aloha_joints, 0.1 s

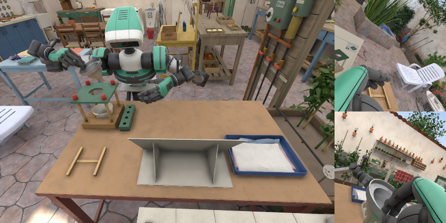R joints 114 77 -67 108 151 -57 -24, 440 -152 394, 1 66 -75, 40 68 61, 0, tips 15 42 123, 23 54 125, 7 52 125, -10 43 56, -22 42 51. L joints 54 63 -17 110 118 -52 54, 524 150 315, -15 -97 -18, -99 14 9, 96, tips 15 10 124, 21 -104 125, 3 -104 125, -12 -105 121, -28 -103 103. Torso joints 161. Base. Camera 1163 283 696, -77 -3 -63, -2 100 -3
[0.950, 1.096, -0.305, 1.924, 2.052, -0.901, 0.942, 1.00, 0.015, 0.010, 0.124, 0.021, -0.104, 0.125, 0.003, -0.104, 0.125, -0.012, -0.105, 0.121, -0.028, -0.103, 0.103, 1.997, 1.338, -1.173, 1.891, 2.631, -1.003, -0.425, 0.00, 0.015, 0.042, 0.123, 0.023, 0.054, 0.125, 0.007, 0.052, 0.125, -0.010, 0.043, 0.056, -0.022, 0.042, 0.051, 0.161, 0.000, 0.000, 0.000]

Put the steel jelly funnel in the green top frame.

[1.006, 1.101, -0.327, 1.910, 2.007, -0.962, 0.899, 1.00, 0.015, 0.010, 0.124, 0.021, -0.104, 0.125, 0.004, -0.104, 0.125, -0.012, -0.105, 0.121, -0.028, -0.103, 0.103, 1.996, 1.341, -1.161, 1.876, 2.645, -1.058, -0.462, 0.00, 0.020, 0.081, 0.098, 0.018, 0.030, 0.112, 0.004, 0.030, 0.110, -0.010, 0.043, 0.055, -0.022, 0.042, 0.051, 0.161, 0.000, 0.000, 0.000]
